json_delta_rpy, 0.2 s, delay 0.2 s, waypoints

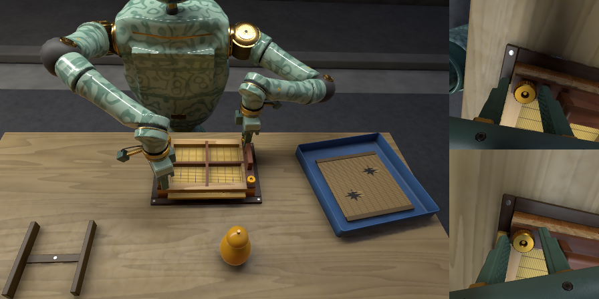R 525 -24 78, 1 0 -100, -90 -43 -1, 38. L 360 240 77, -1 -1 -100, 100 3 -1, 38. Base. Camera 1026 94 800, -65 7 -76, 5 100 5

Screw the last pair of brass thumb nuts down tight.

{"right": {"position": {"x": 0.4, "y": 0.2, "z": 0.4}, "rotation": {"roll": -0.2, "pitch": -0.1, "yaw": 49.3}}, "left": {"position": {"x": 0.8, "y": -0.7, "z": 0.3}, "rotation": {"roll": 0.5, "pitch": 0.1, "yaw": 49.3}}, "base": {"forward": 0.0, "left": 0.2, "turn_left": 0.0}}
